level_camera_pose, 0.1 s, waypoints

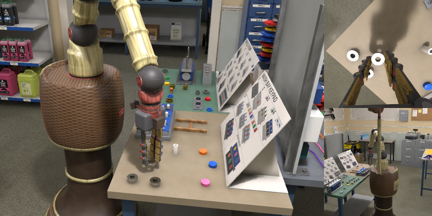R -27 619 908, 0 100 0, 71 0 71, 34. Base. Camera 1498, 1 43 90, 100 -2 0
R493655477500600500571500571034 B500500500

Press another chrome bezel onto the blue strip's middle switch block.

R496645490500600500571500570000 B501500500
